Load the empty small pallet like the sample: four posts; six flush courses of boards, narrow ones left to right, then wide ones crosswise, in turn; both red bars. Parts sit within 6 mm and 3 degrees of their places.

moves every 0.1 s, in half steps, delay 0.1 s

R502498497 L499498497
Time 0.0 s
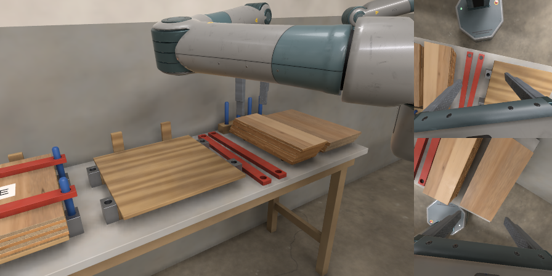C523 R635565528500600500562500578128e717478518 L537563467500600500438500422128e490507397

B503500495
B511500482
B522499465
B531498450
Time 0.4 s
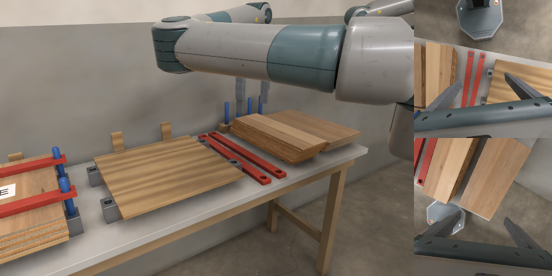C523 R640565530500600500566500575128e721478516 L538562474500600500434500425128e487507407

B538497440
B541496434
B541496434
L504496493 B538497439
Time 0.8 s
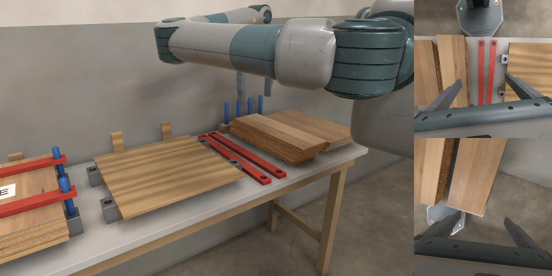C523 R656566540500600499579500561128e733478509 L546563503500600499421500439128e484507446

R501494494 B532498448
B523498461
B512499479
hold
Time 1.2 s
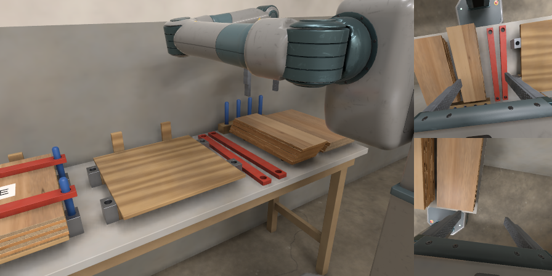C523 R667566543500600499586501552128e740478503 L554563520500600499414499448128e485507471

hold
hold
hold
hold
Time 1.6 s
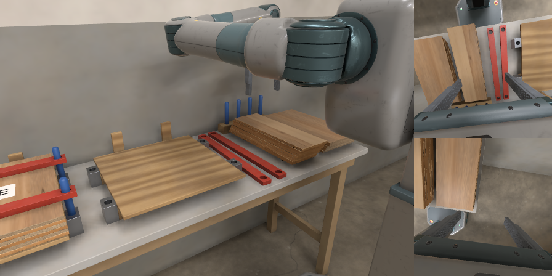C523 R667565542500600500586500552128e740478504 L554563518500600500414500448128e485507470

hold
hold
hold
hold
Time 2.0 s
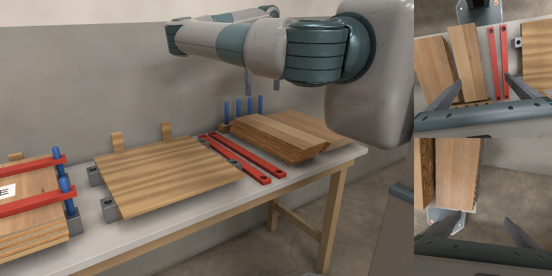C523 R667565542500600500586500552128e740478504 L554563519500600500414500448128e485507470

hold
hold
hold
hold
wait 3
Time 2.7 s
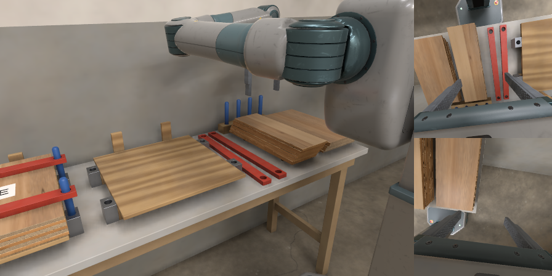C523 R667565542500600500586500552128e740478504 L554563519500600500414500448128e485507470

Re501516505
Re509542508
Re514568511
Re516580512
Re513582513
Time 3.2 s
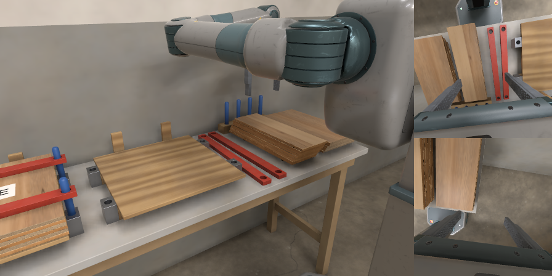C523 R667565542500600500586500552128e743487505 L554563519500600500414500448128e485507470

Re509576512
Re503570514
Re503560511
Re501552510
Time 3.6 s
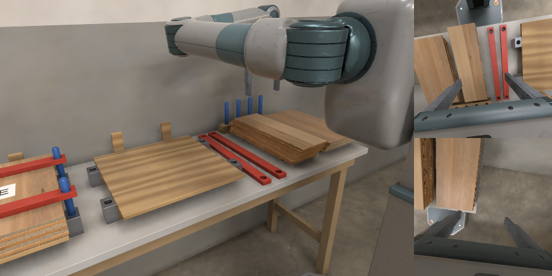C523 R667565542500600500586500552128e744498506 L554563519500600500414500448128e485507470

hold
Re499538509
hold
hold
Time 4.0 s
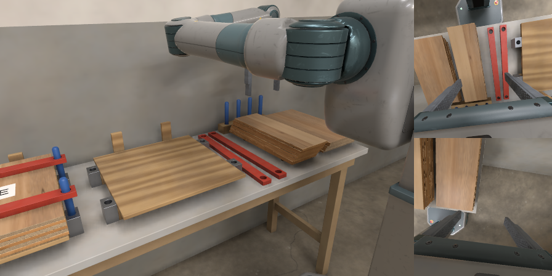C523 R667565542500600500586500552128e744503507 L554563519500600500414500448128e485507470

Re498520508
hold
Re498520508
hold
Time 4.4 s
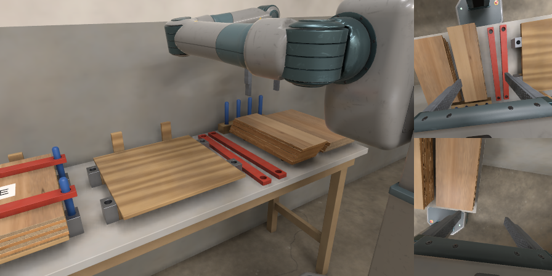C523 R667565542500600500586500552128e744505507 L554563519500600500414500448128e485507470

hold
Re499512506
hold
hold
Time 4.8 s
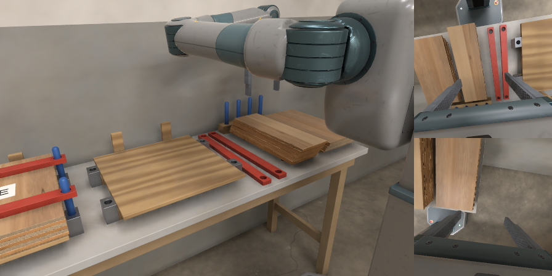C523 R667565542500600500586500552128e744507507 L554563519500600500414500448128e485507470

hold
hold
Re499506506
Re499508506
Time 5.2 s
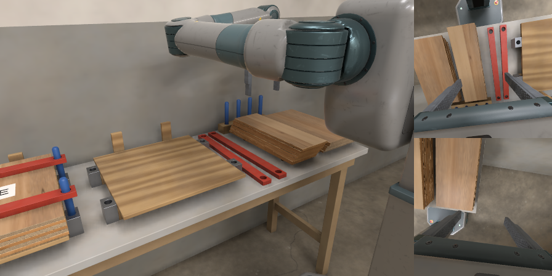C523 R667565542500600500586500552128e744507507 L554563519500600500414500448128e485507470

hold
Re499508506
R497498498500500500460 L498498499500500500460
R485500505502500501460 L492502509502500501460
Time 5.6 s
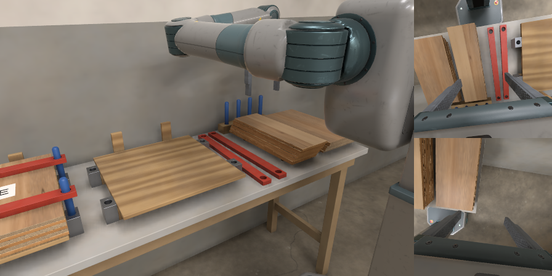C523 R667565542500600500586500552117e744508508 L554563519500600500414500448127e485507470

R470502515503500502460e479524532 L485506526503500502460
R444506532505500503461 L471516553509500505460
R420510548507500504500e436548580 L457524579512500507462
R399514561509500505500e422526591 L448530599515500509500
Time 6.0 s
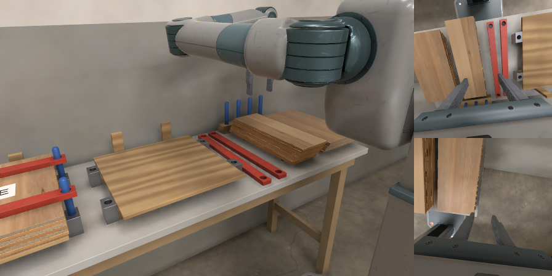C523 R659567547498600502586501552050e738514516 L550565527498600503414500448077e486508471

R385514569510500503500e413498595 L439534610517500510500
R371514577511500504500 L439532615518500509500
R359514584513500505500 L435534617520500510500
R361514585513498505500 L436534620519500511500
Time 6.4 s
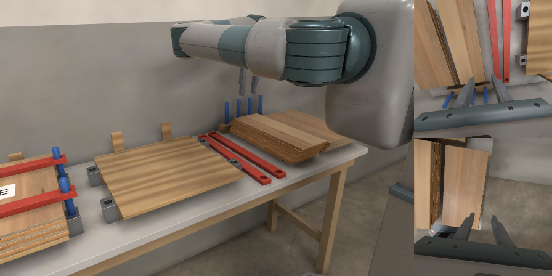C523 R640569559496600507586500552050e722515531 L539571547492599512414500448050e489510474

R376516575512500507500 L436536620519500511500
R384516570512500507500 L442530612519498511500
R385516569512500507500 L445528604519500511500
R382516569512500507500 L454520585515500509500
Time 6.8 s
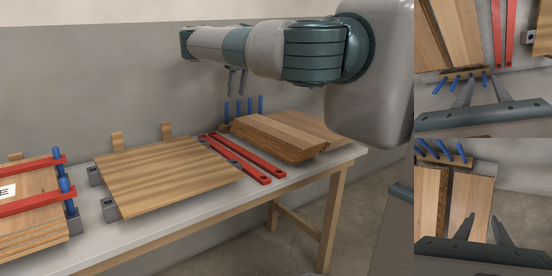C523 R618573573493599513586500552050e704519543 L529578568486597522415500448050e496513478

R379516570512500507500 L464516560512500507500
R379516570512500507500 L481508533
R382516569512500507500
R382516569512500507500e392514529
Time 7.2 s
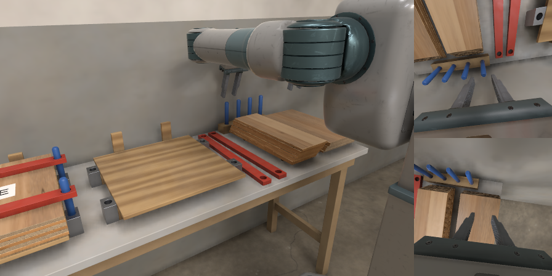C523 R597576586489598519585500552050e686523550 L524580576483595526415499448050e500514480

R382516569512500507500e390508525
R387516568510500506500e391510519
R395516563510500506500
R414512551508500507500
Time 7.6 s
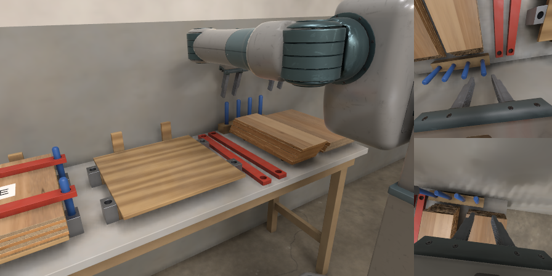C523 R577578598486596524585499552050e667524554 L524580576483595527415499448050e500514480

R439508536506500506500
R467504520
R486500508503500502500
hold
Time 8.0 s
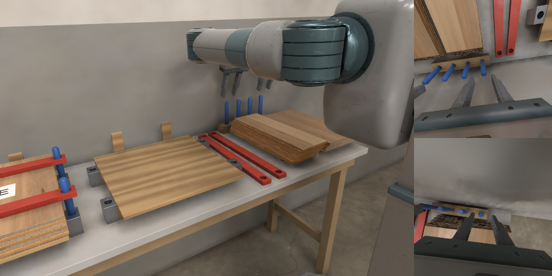C523 R569580604484595526586500552050e659524555 L524580576483595527415499448050e500514480

hold
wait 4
R500498496
R500496493 L499496495
hold
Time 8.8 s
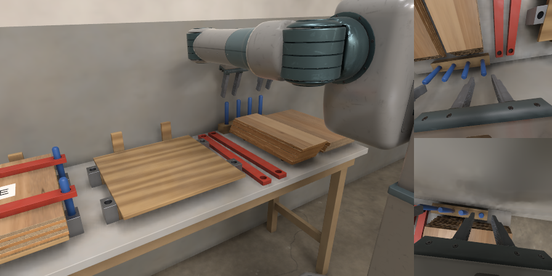C523 R569580603484595527585500552050e659525555 L524580576483595527415500448050e500514480

hold
L500496496
hold
hold
R493508503 L493508503
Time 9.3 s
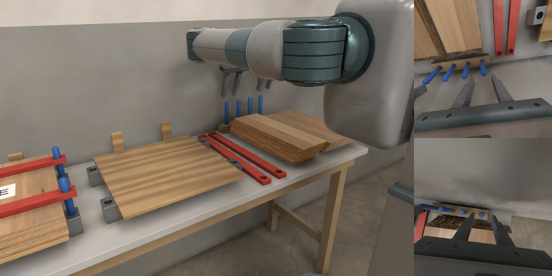C523 R569580603484595527585500552050e659525555 L524580576483595527415499448050e499514480

R488520509 L488522509
R483542513 L484544511
R485560514 L486560512
R488574509 L490572508
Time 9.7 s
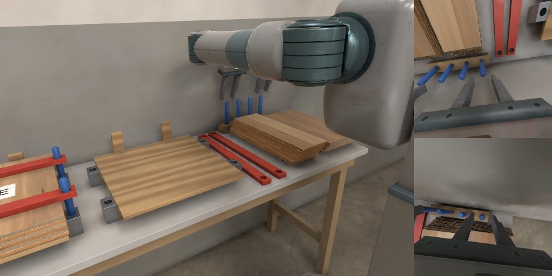C523 R567586605484595527585500552050e656527554 L522586578483595527415500448050e501518481

R493574503 L496576502
R499564497 L498564499
R501546498 L498548496
R500528496 L498526496
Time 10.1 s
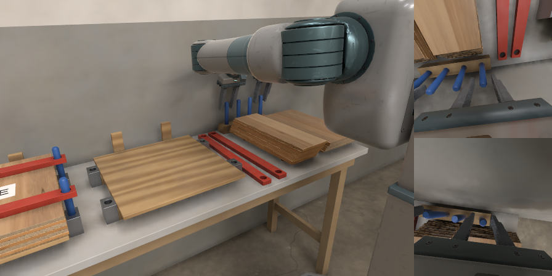C523 R566598606484595527585500552050e655533553 L521598579483595527415499448050e503524481

L500512496
hold
R499496497500500500460 L500498496501500498460
R501496498500500500460 L500496496501500498460
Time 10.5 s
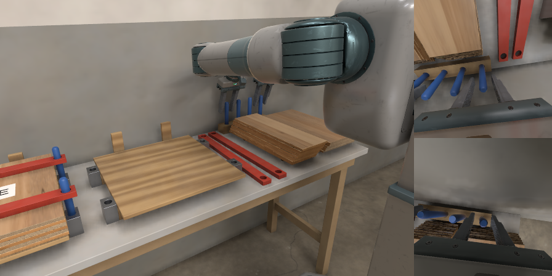C523 R566600606484595527585500552050e655534553 L521600579483595527415500448039e503525481

R499496497500500500460 L499496497500500500461
R499498497500500500479 L499496497500500500500
R499494497 L499494497
R499482497 L499480497
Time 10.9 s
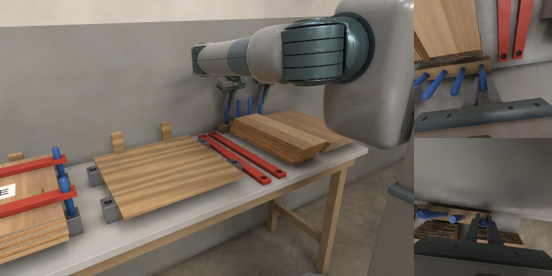C523 R566600606484595527585500552019e655534553 L521600579484595527415500448019e503525481

R499464497 L499460497
R499434497 L499430495
R500408496 L494410483
R499390495 L474420450
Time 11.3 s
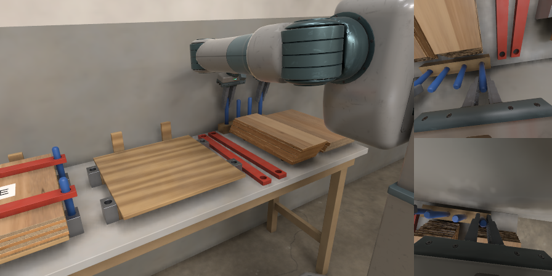C523 R566591606484595527585500552019e655529554 L521590578483595527415500448019e501520480

R495382492 L453448414
R491380488 L436476388e388500422
R483382481 L431492377e389506413
R476386470 L430498375
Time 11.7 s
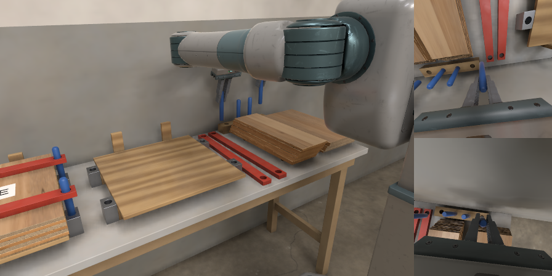C523 R565571605484595527585500552019e654519555 L512584562483595528415500448019e482517468

R467398455 L431502373
R450426435 L431500373
R434456419 L431502373
R424482408 L430502375
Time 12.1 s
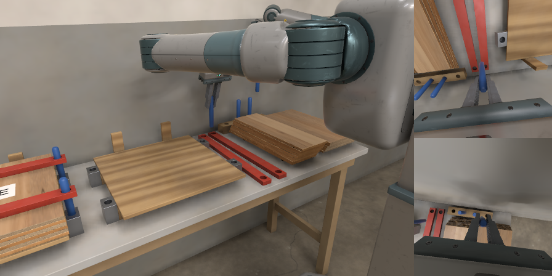C523 R557557595484595527586500552019e648512555 L500584541483595528415500448019e465516450

R422492405 L430502375
R423498403 L433502374
R425498404e426508488 L433502374
R425498404 L433502374
